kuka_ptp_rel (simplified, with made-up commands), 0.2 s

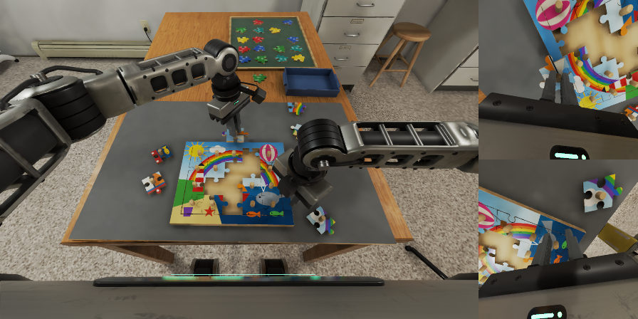R joints 63 43 -92 128 -118 87 -38, 292 -122 69, 1 0 -100, -82 -58 -1, 26. L joints 70 11 -81 67 79 -84 -75, 491 12 81, -10 -13 -99, -78 63 0, 10. Torso joints 375. Base. Head 0 57. Camera 110 0 514, 54 0 -84, 0 -100 0

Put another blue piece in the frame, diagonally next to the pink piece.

R: PTP_REL {A1 -0.65, A2 4.95, A3 -0.53, A4 3.28, A5 -1.04, A6 -1.09, A7 -1.28}
L: PTP_REL {A1 0.00, A2 0.69, A3 -1.17, A4 3.92, A5 0.48, A6 -2.27, A7 -14.04}
L: GRIP(0.3)
